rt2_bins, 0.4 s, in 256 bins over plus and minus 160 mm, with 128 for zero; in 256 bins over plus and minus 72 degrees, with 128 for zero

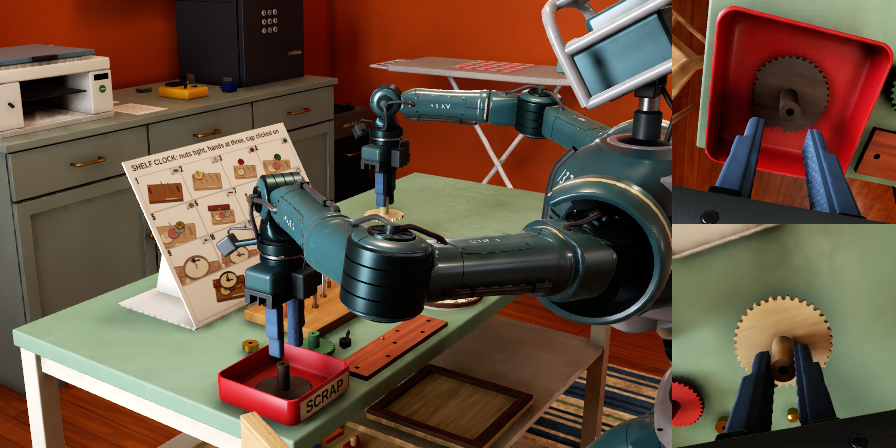R 577 -363 100, 0 0 -100, -21 -98 0, 17. L 435 303 84, -1 0 -100, -15 -99 0, 31. Base. Camera -122 1257 604, 43 -85 -30, -89 -45 0

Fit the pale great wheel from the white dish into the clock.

0 130 132 128 128 128 129 255 128 128 128 128 128 128 184 129 130 127
